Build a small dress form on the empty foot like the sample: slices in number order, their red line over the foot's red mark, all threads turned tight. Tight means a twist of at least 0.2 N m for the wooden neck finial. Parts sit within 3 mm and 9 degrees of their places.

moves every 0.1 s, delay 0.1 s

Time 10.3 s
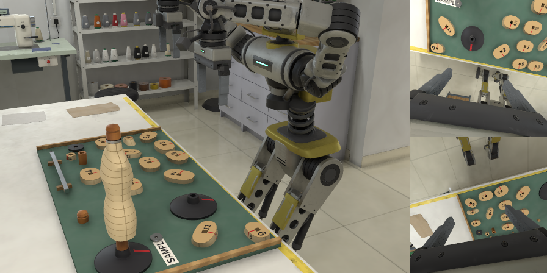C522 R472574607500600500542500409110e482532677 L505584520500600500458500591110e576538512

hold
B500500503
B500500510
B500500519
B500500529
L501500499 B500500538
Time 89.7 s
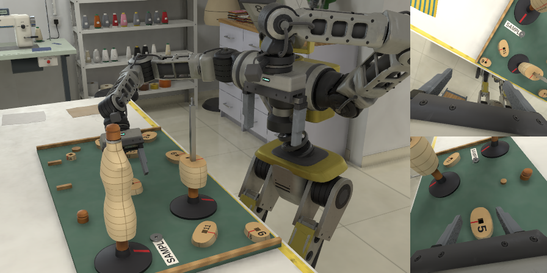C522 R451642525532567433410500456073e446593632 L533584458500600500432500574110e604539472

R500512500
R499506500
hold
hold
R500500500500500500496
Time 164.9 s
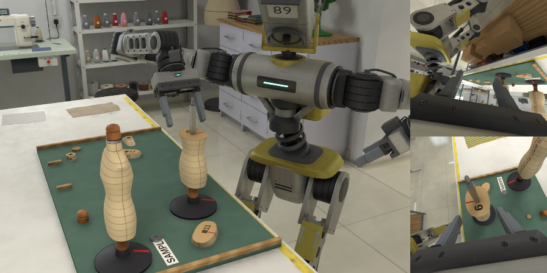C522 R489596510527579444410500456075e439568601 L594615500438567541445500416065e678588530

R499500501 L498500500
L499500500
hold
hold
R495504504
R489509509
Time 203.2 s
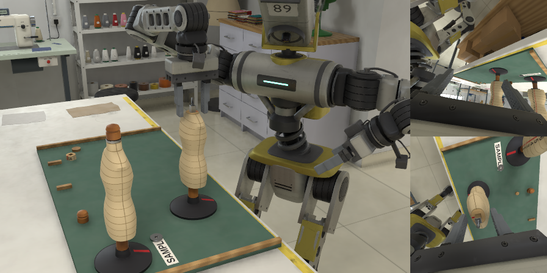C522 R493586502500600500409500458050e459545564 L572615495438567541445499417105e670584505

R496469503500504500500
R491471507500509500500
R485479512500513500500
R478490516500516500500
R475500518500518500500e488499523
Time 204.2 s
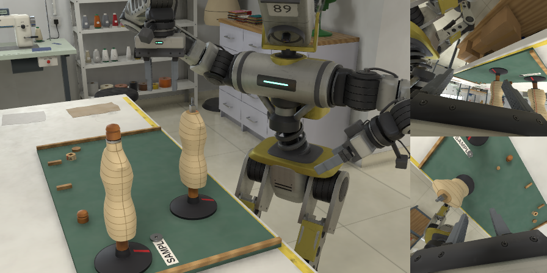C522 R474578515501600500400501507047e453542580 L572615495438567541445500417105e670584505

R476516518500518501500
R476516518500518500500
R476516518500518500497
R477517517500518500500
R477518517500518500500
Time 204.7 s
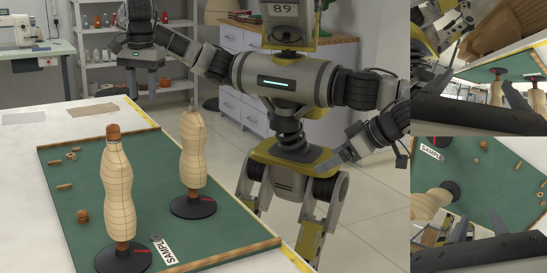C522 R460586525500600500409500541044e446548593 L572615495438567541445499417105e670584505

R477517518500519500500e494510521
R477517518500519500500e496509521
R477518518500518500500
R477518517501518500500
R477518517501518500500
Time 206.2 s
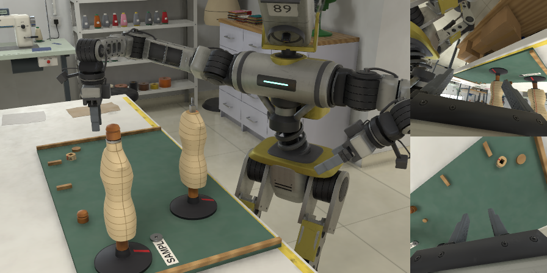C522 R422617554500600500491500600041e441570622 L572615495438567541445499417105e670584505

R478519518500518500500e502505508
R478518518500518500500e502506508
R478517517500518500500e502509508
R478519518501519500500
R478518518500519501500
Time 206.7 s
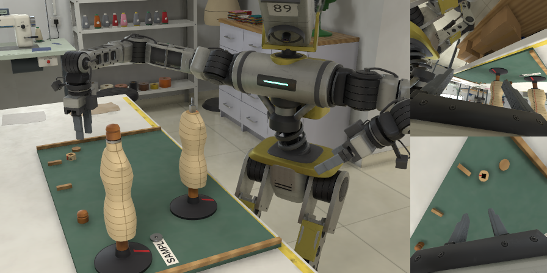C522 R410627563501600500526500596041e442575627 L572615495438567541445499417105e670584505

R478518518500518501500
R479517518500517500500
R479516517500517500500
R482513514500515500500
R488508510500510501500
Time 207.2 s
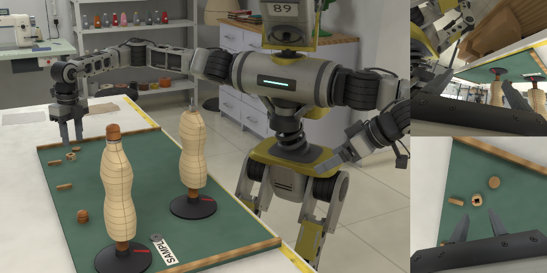C522 R399636572500600500555500584041e443578629 L572615495438567541445499416105e670584505

R493504505500505501500
R497502502
hold
hold
hold
R501507500500498500500
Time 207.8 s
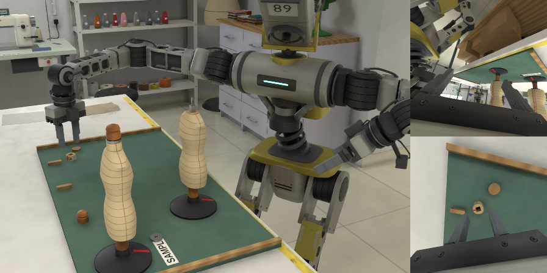C522 R395638575500600500563500578041e443579629 L572615495438567541445499416105e670584505

R501514500500497500500
R500520500500497500500
R500522500500497500500
R500518500
R500512499
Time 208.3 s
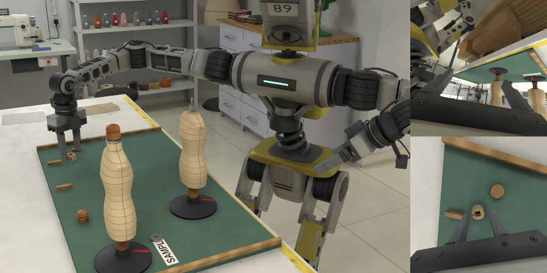C522 R396646575500600500559500581041e442580628 L572615495438567541445499417105e670584505

R500506499
hold
hold
R500500500500500500460
hold
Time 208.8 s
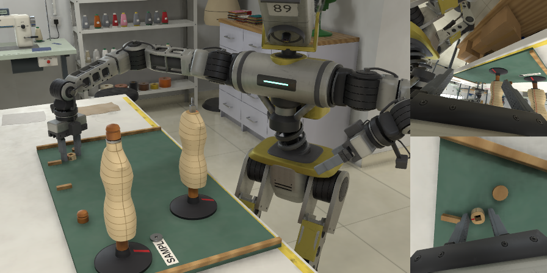C522 R396649574500600500559500581041e442580628 L572615495438567541445499417105e670584505

hold
hold
R501499500
R503495498500498500500
R506489495500495500500
R511483492500490500500
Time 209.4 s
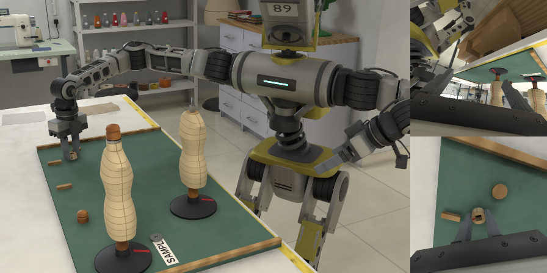C522 R396649574500600500558500582026e442580628 L572615495438567541445499417105e670584505

R515478489500486500500
R517477487500483500500
R519477485500482499500
R520478484501481499500
R521479484500481500500
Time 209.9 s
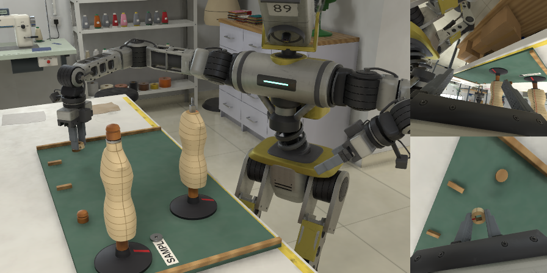C522 R406636567500600500531500595026e443579629 L572615495438567541445499417105e670584505

R521480484500481500500
R522481484500482499500
R522481483500482499500
R522482483500481500500
R522482483500481500500
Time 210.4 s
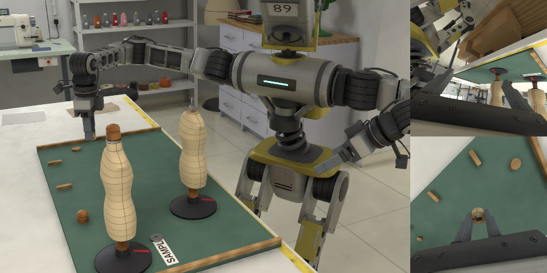C522 R418625558500600500495500600026e442576626 L572615495438567541445499417105e670584505

R522482483500482500500
R523482483500482500500
R523482483500481499500
R523482483500481499500
R523483483500481500500
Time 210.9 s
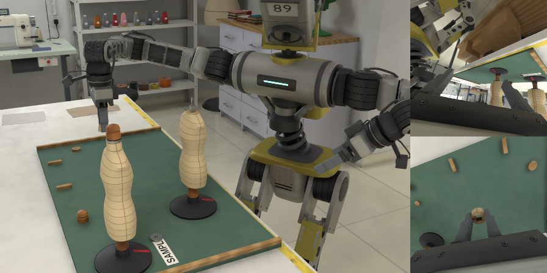C522 R430615549500600500460500592026e440571620 L572615495438567541445499417105e670584505

R523484483500482500500
R524484483500482499500
R524483482500481500500e500485483
R524483482500481500500e501484482
R524483482500482500500e501487482
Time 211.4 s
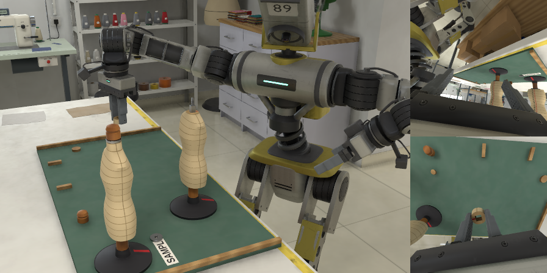C522 R444606540499600500430499572026e440565612 L572615495438567541445499417105e670584505

R523484483500482499500e502487481
R523484483500481499500
R524483483500481500500
R524484483500482500500
R524484483500482500500
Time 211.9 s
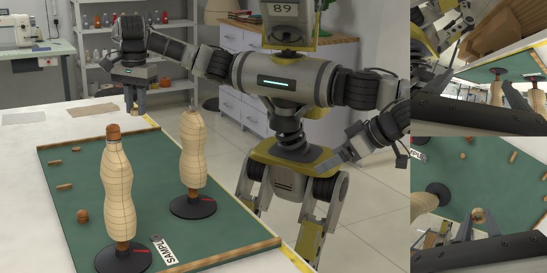C522 R457597531500600500410499543026e441557600 L572615495438567541445499417105e670584505

R524484483500481500500
R524484483499481499500
R524484483500482499500
R524483483500482500500
R524483483500481500500e512486478
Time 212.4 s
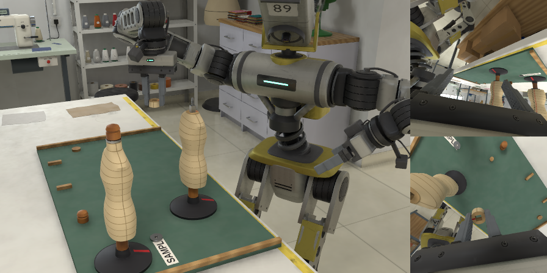C522 R470588522500600500400500509026e445551588 L572615495438567541445499417105e670584505

R524483484500481500500
R523483484499482500500
R523484484500482500500
R523484484500482500500e516489479
R521485485500484500500e518484485
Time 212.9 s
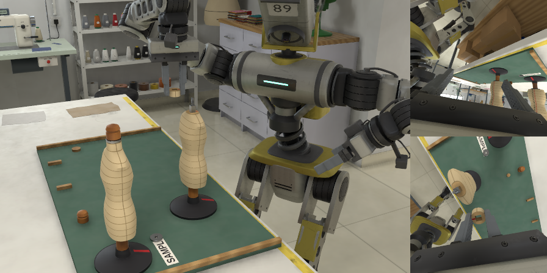C522 R483578513500600500404500473026e452545576 L572615495438567541445499417105e670584505

R516488489500488500500e514487490
R510493494500492500500e508494493
R504497497500496499500
hold
hold
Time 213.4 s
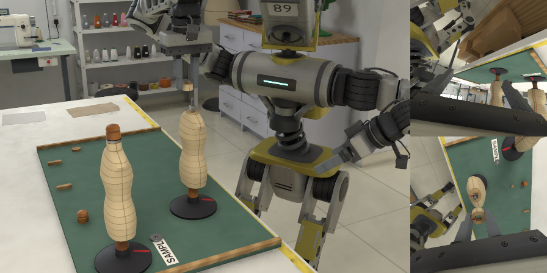C522 R490574509500600500410500457026e459540570 L572615495438567541445500417105e670584505

hold
R504501492
R507503485
R508506483
R506508486
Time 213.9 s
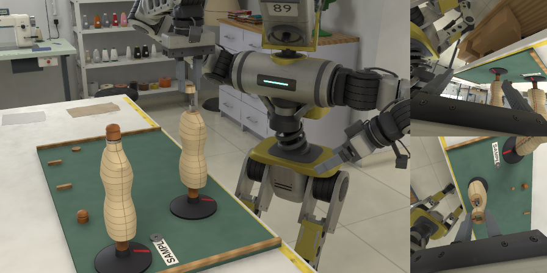C522 R492575505500600501410500457026e461540567 L572615495438567541445499416105e670584505

R503512492
R501515497499500500500
R500517499
R500517500
R500513500
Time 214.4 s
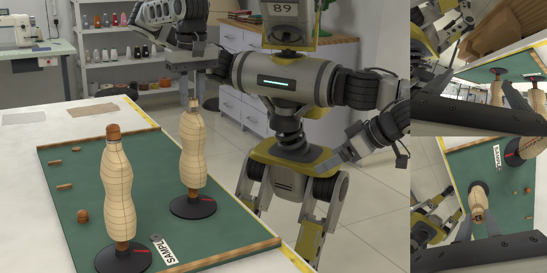C522 R493582501500600500410500457026e461543564 L572615495438567541445499417105e670584505

R500509500
R500505500
hold
hold
R500500500500500500517
hold
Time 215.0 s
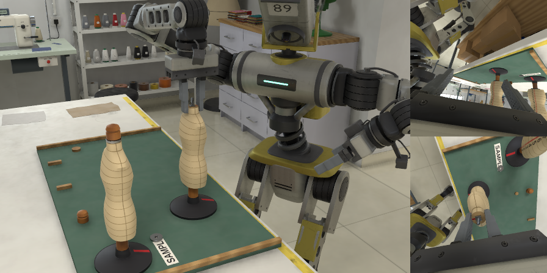C522 R493585501500600500410500457026e459544564 L572615495438567541445499417105e670584505

hold
hold
R500497500
R500492500
R500484500
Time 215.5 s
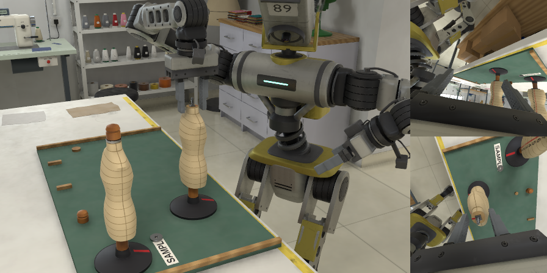C522 R493585502500600500410500457043e459544564 L572615495438567541445499417105e670584505

R500475499
R497470495499500500500
R493472487498500499500
R488485479496500498500
R484503471494501498500e503505492
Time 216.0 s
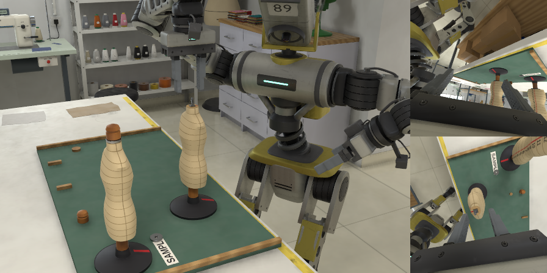C522 R491571498502600497410500457043e464540562 L572615495438567541445499417105e670584505

R483521469493501497500e496512493
R484534472492500497500
R485541475492500497500
R487543477493500497500
R489545479493500497500
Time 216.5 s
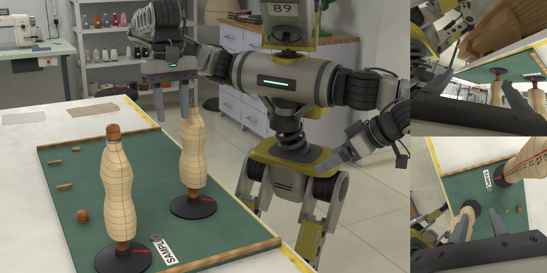C522 R483586482507598484409500458043e461548559 L572615495438567541445499417105e670584505

R490545481492501497500
R490546483492501497500
R491546484492500497500
R492547485493500497500
R492547486493500497500
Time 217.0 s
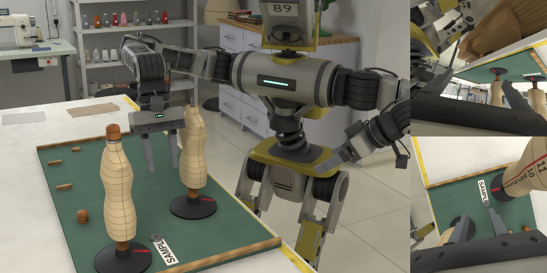C522 R478612472513595471409500459043e454562558 L572615495438567541445499416105e670584505

R493546488493500497500e493525501
R494545490493500497500e494523502
R495537492494500497500
R497526494496501498500
R498514497497501499500
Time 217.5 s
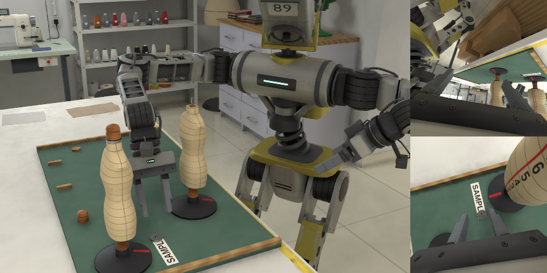C522 R474635466518590460409500459043e450576558 L572615495438567541445499417105e670583505

R500506499
R500501500
hold
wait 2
R500507500
R499515500
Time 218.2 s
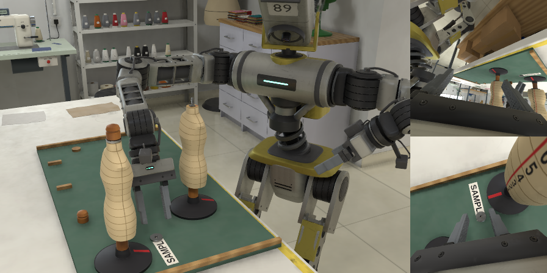C522 R474637466519589458409500459043e450579559 L572615495438567541445499417105e670583505

R499520500
R500522500
R500518500
R500513500
hold
